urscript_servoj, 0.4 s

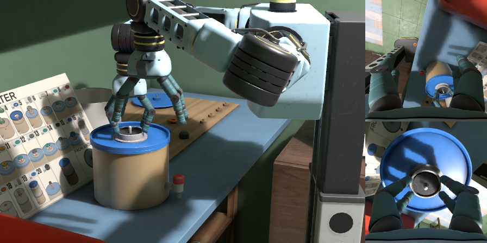R joints 93 11 -91 93 -87 89 68, 414 39 187, 0 -1 -100, -97 -25 0, 52, tips 18 -34 131, 19 34 131, -19 35 131, -19 -35 131. L joints 137 81 -113 132 -69 102 49, 329 285 297, 0 0 -100, 100 -5 0, 112, tips 18 66 131, 19 -66 131, -19 -66 131, -19 66 131. Torso joints 771. Base. Camera 182 1366 640, 7 -95 -31, -100 -8 1
servoj([1.6215, 0.1859, -1.5965, 1.6316, -1.5267, 1.5569, 1.1869]) # right
rq_move(136) # right
set_thumb([0.018, -0.034, 0.131]) # right
set_index([0.019, 0.034, 0.131]) # right
set_middle([-0.019, 0.035, 0.131]) # right
set_ring([-0.019, -0.035, 0.131]) # right
servoj([2.3919, 1.4067, -1.9760, 2.3098, -1.1973, 1.7816, 0.8633]) # left
rq_move(0) # left
set_thumb([0.018, 0.066, 0.131]) # left
set_index([0.019, -0.066, 0.131]) # left
set_middle([-0.019, -0.066, 0.131]) # left
set_ring([-0.019, 0.066, 0.131]) # left
set_torso([0.771])
set_base([0.000, 0.000, 0.0000])

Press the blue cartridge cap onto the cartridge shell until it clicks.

servoj([1.6494, 0.4199, -1.5661, 1.8261, -1.4971, 1.5925, 1.1494]) # right
rq_move(76) # right
set_thumb([0.018, -0.047, 0.131]) # right
set_index([0.019, 0.048, 0.131]) # right
set_middle([-0.019, 0.048, 0.131]) # right
set_ring([-0.019, -0.048, 0.131]) # right
servoj([2.3919, 1.4026, -1.9755, 2.3100, -1.1956, 1.7804, 0.8666]) # left
set_index([0.019, -0.067, 0.131]) # left
set_ring([-0.019, 0.066, 0.132]) # left
set_base([0.000, 0.000, 0.0001])
